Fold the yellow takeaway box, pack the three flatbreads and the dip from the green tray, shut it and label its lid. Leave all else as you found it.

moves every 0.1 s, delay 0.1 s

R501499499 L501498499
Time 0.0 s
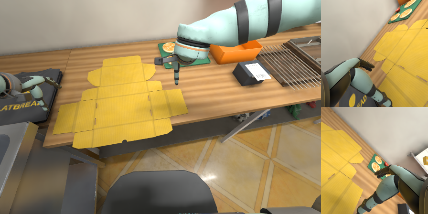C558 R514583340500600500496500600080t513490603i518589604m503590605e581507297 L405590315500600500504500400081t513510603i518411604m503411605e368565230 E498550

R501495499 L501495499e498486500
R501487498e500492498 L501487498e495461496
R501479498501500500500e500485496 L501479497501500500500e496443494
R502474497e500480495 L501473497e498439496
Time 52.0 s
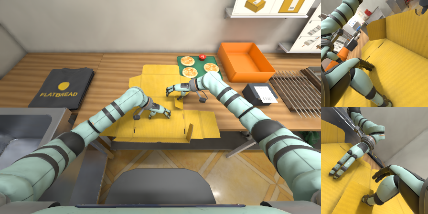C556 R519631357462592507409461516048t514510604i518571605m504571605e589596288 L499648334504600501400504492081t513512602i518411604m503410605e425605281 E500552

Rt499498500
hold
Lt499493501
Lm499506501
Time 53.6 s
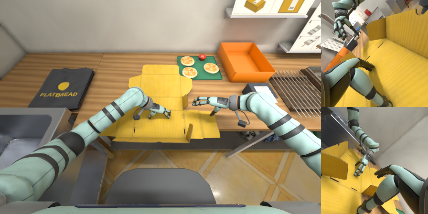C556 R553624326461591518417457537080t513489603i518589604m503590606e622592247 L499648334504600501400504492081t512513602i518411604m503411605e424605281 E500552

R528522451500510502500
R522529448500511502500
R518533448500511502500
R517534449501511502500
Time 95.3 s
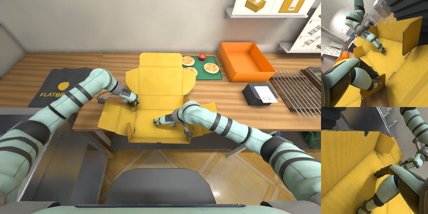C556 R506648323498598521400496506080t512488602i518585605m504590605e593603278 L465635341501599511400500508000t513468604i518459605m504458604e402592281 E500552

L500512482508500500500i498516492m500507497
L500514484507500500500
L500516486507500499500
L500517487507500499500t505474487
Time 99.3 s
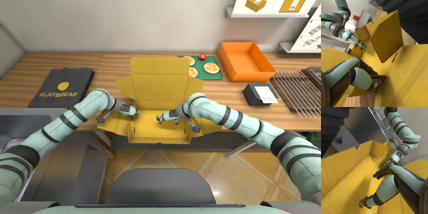C556 R512632319499599513400498506067t513501605i518579605m504583605e602592281 L465643332502596528400500508000t513467604i517458605m505457605e397599267 E500552

R539473490489502500500t500506500i500494500m500495500
R544485492489503500500t500506500i500494500m500495500
R540498494490504500500t500505500i500495500m500495500
R531508496493503500500t500505500i500495500m500495500e516497482
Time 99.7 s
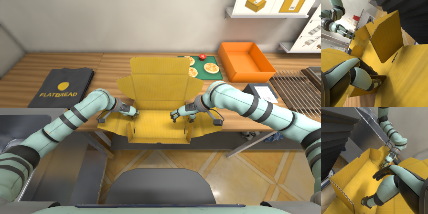C556 R529623315500600498401500510054t513507604i518572605m504577605e615581276 L465643332502596528400500508000t513467604i517458605m505457605e397599267 E500552

R517517497496502500500t500505500i500495500m500495500
R506522498i500495500m500495500
R501521499t500504500i500495500m500495500
R500519499t500504500i500495500m500495500
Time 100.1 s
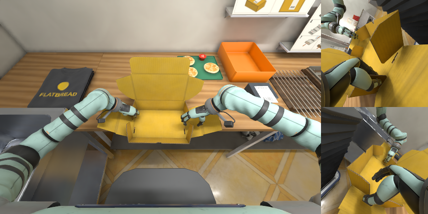C556 R536631314499600493401500513044t513512604i518567605m504571605e616585271 L465642332502596528400500508000t513467604i517458605m505457605e397599267 E500552

R500511499i500495500m500495500
Rt500503500i500495500m500495500
Rt500503500i500495500m500495500
Rt500504500i500495500m500495500
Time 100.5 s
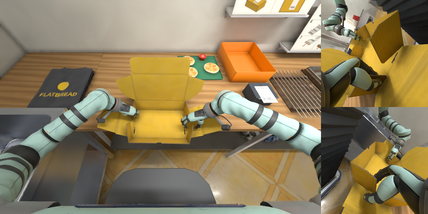C556 R536635314499600493401500513034t513516604i518561605m504565605e616586271 L465642332502596528400500508000t513467604i517458605m505457605e397599267 E500552

Rt500504500i500495500m500495500
Rt500504500i500495500m500495500
Rt500504500i500495500m500495500
Rt500504500i500495500m500495500
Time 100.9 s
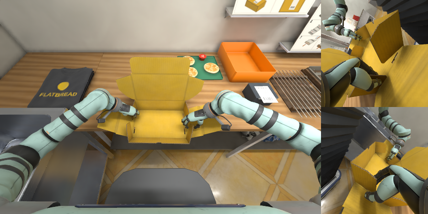C556 R536635314499600493401500513024t513520604i518555605m504559605e616586271 L465642332502596528400500508000t513467604i517458605m505457605e397599267 E500552

Rt500504500i500495500m500495500
Rt500504500i500495500m500495500
Rt500504500i500495500m500495500
Rt500504500i500495500m500495500
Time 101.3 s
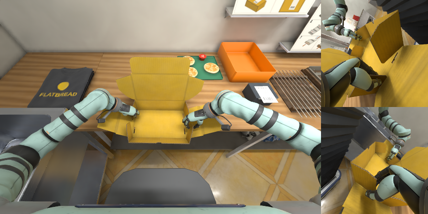C556 R536635314499600493401500513014t513524605i518549605m504554605e616586271 L465642332502596528400500508000t513467604i517458605m505457605e397599267 E500552

Rt500505500i500494500m500495500
Rt500505500i500494500m500495500
Rt500505500m500495500
Rt500505500i500498499m500495500
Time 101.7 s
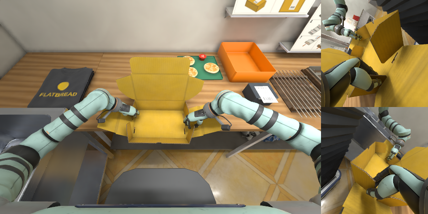C556 R536635314499600493401500513004t513529605i518544606m504548605e616586271 L465642332502596528400500508000t513467604i517458605m505457605e397599267 E500552

Rt499500500m500495500
Rt500507498i500494498m500499499
Rt502517493i499488495m500497497 Lt509474487m499509496
Rt503527488i498483492m500495496
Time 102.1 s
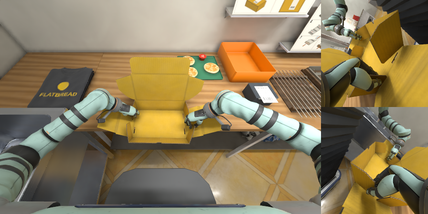C556 R536635314499600493401500513001t513529605i518541605m504543605e616586271 L465642332502596528400500508000t513467604i517458605m505457605e397599267 E500552

Rt503528486i496482490
Rt502527487i494480490m500495498 Lm500508497
Ri496479489
hold
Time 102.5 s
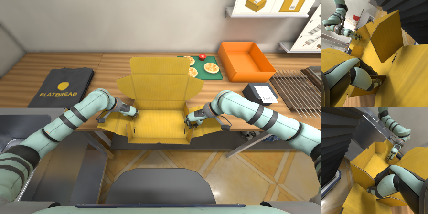C556 R536635314499600493401500513000t514531604i518542605m504541603e616586271 L465642332502596528400500508000t514467604i517458605m503457605e397599267 E500552

hold
R499499498
hold
hold
hold
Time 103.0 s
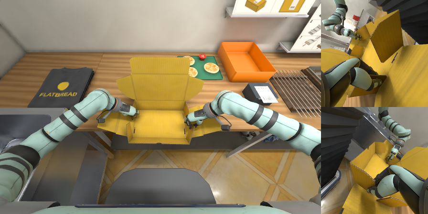C556 R536635314499600493401500513000t513531604i518542605m504541603e616586271 L465642332502596528400500508000t514467604i517458605m503457605e397599267 E500552

R502498499 L502500501
R503498500500499500500 L505499502500499500500
R505498503 L507499503
R508498504 L508500504499499500500t507475487m500507496e510504504
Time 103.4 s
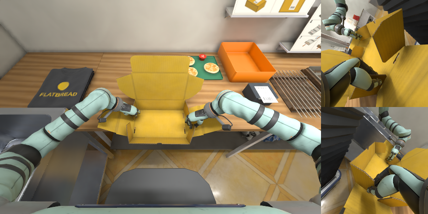C556 R537634314499600493401500512000t513531604i518542605m504541603e616586271 L467642333502596528400500507000t515467604i517458605m503457605e398599269 E500552

R510499505 L509501504
R511499505 L510501504500499500500
R510499504500499500500 L509501504m501504498
R509499503 L507501503
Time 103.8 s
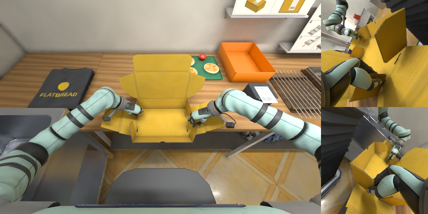C556 R541635317498600493401499512000t513531604i518542605m504541603e617585270 L471642335502596528400500506000t515467604i517457606m502457605e402601270 E500552

R506499503500499499500 L506502502t505476488
R504500502 L504504501m501506497
hold
L500502501
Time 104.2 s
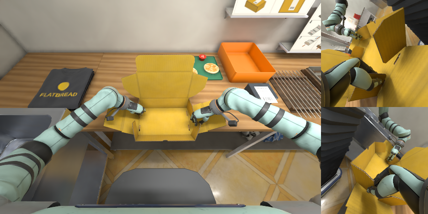C556 R543635318499600493401500511000t513531604i518542605m504541603e618584270 L473643336502596528400500506000t515467604i517457606m502457605e403602271 E500552

L500502501
hold
hold
R496503504500498500500
